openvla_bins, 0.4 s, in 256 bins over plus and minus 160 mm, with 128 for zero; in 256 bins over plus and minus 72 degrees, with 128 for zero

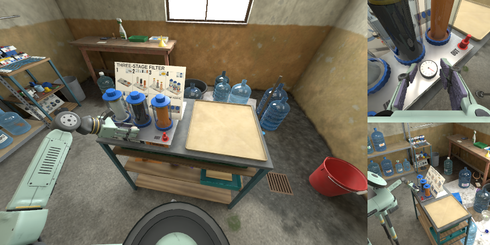R -256 32 647, 59 11 80, 63 56 -54, 52. Camera 557, 0 -71 -70

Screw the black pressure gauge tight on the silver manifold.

130 127 129 113 112 142 111
